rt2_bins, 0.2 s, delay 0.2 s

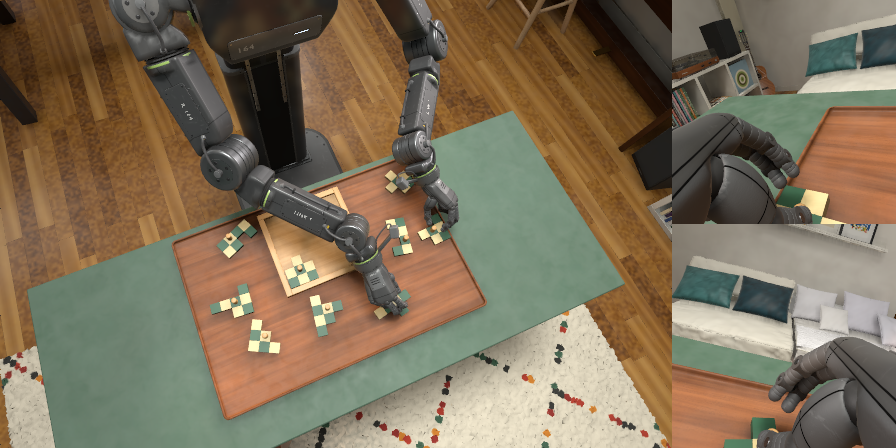R 661 72 58, 33 42 -85, 94 -25 24, 22, tips 12 22 104, 20 57 106, 5 57 105, -8 34 55, -18 33 50. L 535 235 58, 45 -21 -87, -70 -69 -19, 23, tips 13 -22 104, 20 -57 106, 5 -57 106, -8 -33 56, -18 -33 50. Base. Camera 742 -147 1008, -30 15 -94, 39 92 3

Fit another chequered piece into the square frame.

0 128 128 128 128 128 128 186 128 128 128 128 128 128 128 128 128 128 128 128 128 128 128 128 127 128 128 128 128 183 128 128 128 128 128 128 128 128 128 128 128 128 128 128 128 128 128 128
